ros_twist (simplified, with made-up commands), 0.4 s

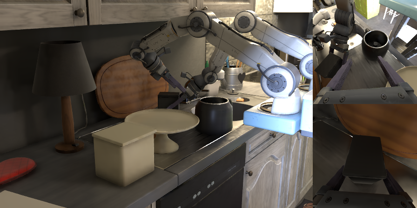R 875 -1 53, 66 39 -64, 51 -86 0, 80. L 744 111 186, -35 -63 -69, -87 49 0, 80. Camera -115 1287 521, 62 -74 -27, -77 -64 -1

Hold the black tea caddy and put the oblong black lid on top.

right_twist: {linear: {x: -0.088, y: -0.052, z: 0.087}, angular: {x: 0.00, y: 0.00, z: 0.00}}
right_gripper: {position: 0.080}
left_twist: {linear: {x: 0.000, y: 0.000, z: 0.000}, angular: {x: 0.00, y: 0.00, z: 0.00}}
left_gripper: {position: 0.080}
